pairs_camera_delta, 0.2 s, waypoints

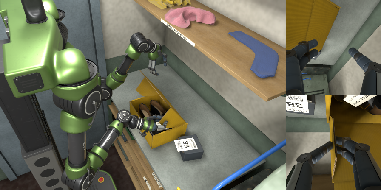R 117 144 1223, 78 -5 62, -56 -50 66, 0, tips 0 -8 144, 12 8 146, -12 6 145. L 98 -150 1269, 30 68 67, 66 -65 36, 67, tips 0 43 146, 12 -41 147, -12 -41 147. Base. Camera 1975, 2 -74 -67

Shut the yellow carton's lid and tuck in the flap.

R: position x=-1 y=+1 z=+2 rotation rx=-0.4 ry=-0.6 rz=+0.1 grip=+1 thumb thumb_x=+0 thumb_y=+17 thumb_z=-9 index index_x=+0 index_y=-24 index_z=-15 middle middle_x=+0 middle_y=-1 middle_z=+0 | L: position x=+7 y=+31 z=-36 rotation rx=-0.1 ry=+1.5 rz=+12.5 grip=+1 thumb thumb_x=+0 thumb_y=+0 thumb_z=+0 index index_x=+0 index_y=+0 index_z=+0 middle middle_x=+0 middle_y=+0 middle_z=+0 | base forward=+0 left=+0 turn_left=+0.0
